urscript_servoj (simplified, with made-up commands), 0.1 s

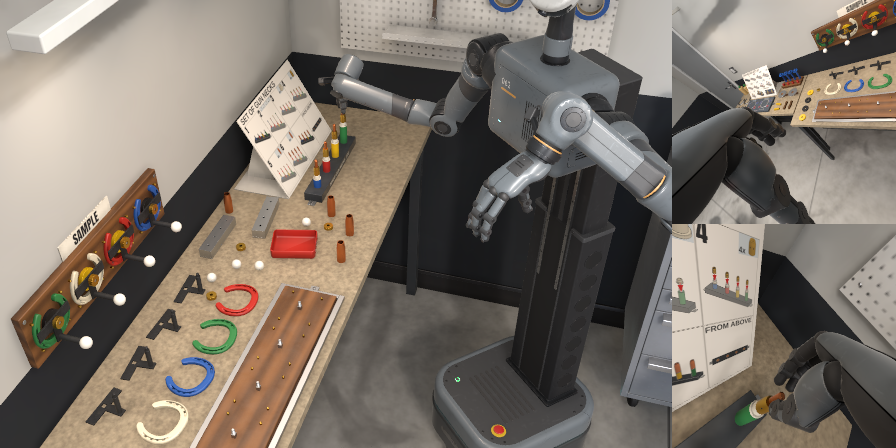R joints 0 24 49 83 -17 -84 62, 245 -756 1027, 0 0 -100, -37 -93 0, 19, tips 16 29 124, 25 64 125, 6 66 124, -13 40 65. L joints 14 84 27 123 86 -97 34, 472 380 1431, 0 0 -100, -100 0 0, 96, tips 17 13 122, 29 -106 123, 6 -107 125, -18 -107 121. Torso joints 857. Base. Camera 1216 1260 2318, -33 -71 -63, -90 44 -3
right: servoj([0.0076, 0.4247, 0.8580, 1.4521, -0.2978, -1.4656, 1.0766])
right: rq_move(204)
right: set_thumb([0.016, 0.029, 0.124])
right: set_index([0.025, 0.064, 0.125])
right: set_middle([0.006, 0.066, 0.124])
right: set_ring([-0.013, 0.040, 0.065])
left: servoj([0.2404, 1.4728, 0.4749, 2.1435, 1.4961, -1.6871, 0.5858])
left: rq_move(0)
left: set_thumb([0.017, 0.013, 0.122])
left: set_index([0.029, -0.106, 0.123])
left: set_middle([0.006, -0.107, 0.125])
left: set_ring([-0.018, -0.107, 0.121])
set_torso([0.857])
set_base([0.000, 0.000, 0.0000])

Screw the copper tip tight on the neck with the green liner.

right: servoj([-0.1404, 0.4195, 0.8720, 1.5825, 0.0086, -1.2876, 0.6434])
right: rq_move(207)
right: set_thumb([0.016, 0.030, 0.124])
right: set_middle([0.006, 0.064, 0.125])
right: set_ring([-0.013, 0.040, 0.066])
left: servoj([0.2411, 1.4731, 0.4752, 2.1462, 1.4964, -1.6872, 0.5885])
set_base([0.000, 0.000, 0.0003])
